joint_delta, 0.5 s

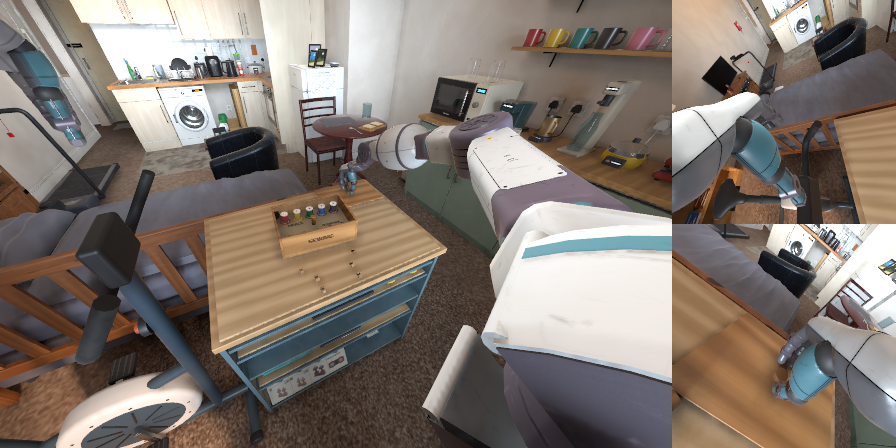R joints 112 67 -116 54 107 -31 0, 782 -795 49, -1 0 -100, 96 -27 -1, 34, tips 21 32 153, 33 86 154, 9 86 154. L joints 108 10 -46 83 40 -109 46, 832 -41 491, 0 0 -100, -100 0 0, 119, tips 22 14 152, 30 -130 154, 6 -130 154. Torso joints 470. Camera 180 -62 620, 52 -56 -64, -73 -68 0

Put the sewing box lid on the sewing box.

R492499500501496512504489t500503499i500492500m500492500 L500500500499500500500500
